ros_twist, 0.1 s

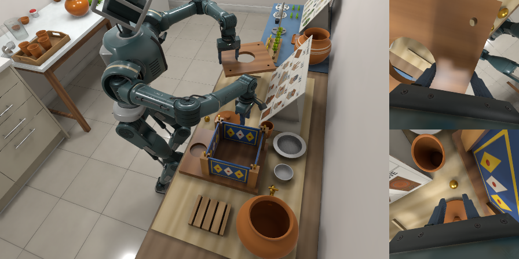R 534 -167 95, 2 -4 -100, -47 -88 2, 39. L 447 171 176, 1 -1 -100, -98 -21 0, 74. Base. Camera 468 -919 955, -14 62 -78, 99 11 -9

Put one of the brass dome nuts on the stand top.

right_twist: {linear: {x: 0.047, y: -0.047, z: -0.048}, angular: {x: 0.09, y: 0.08, z: 0.66}}
right_gripper: {position: 0.044}
left_twist: {linear: {x: 0.000, y: 0.000, z: 0.000}, angular: {x: 0.00, y: 0.00, z: 0.00}}
left_gripper: {position: 0.064}
cmd_vel: {linear: {x: 0.000, y: 0.000}, angular: {z: 0.00}}
